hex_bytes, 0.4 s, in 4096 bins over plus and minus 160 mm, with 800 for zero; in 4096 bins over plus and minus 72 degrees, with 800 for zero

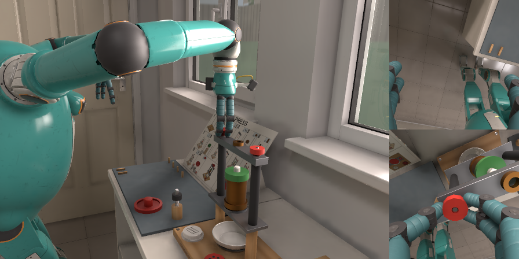R 73 217 794, -1 100 -1, 6 -1 -100, 20, tips 0 -19 145, 12 19 146, -12 16 146. L -374 234 1345, 0 100 0, 57 0 -82, 126, tips 0 75 145, 12 -74 147, -12 -74 147. Base. Camera 521, 0 27 96, 100 -1 0

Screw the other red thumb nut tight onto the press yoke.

81680A7F67F97FBD41F51800800800800800800800800800800800800800800800000800800800800800800800800800800800800
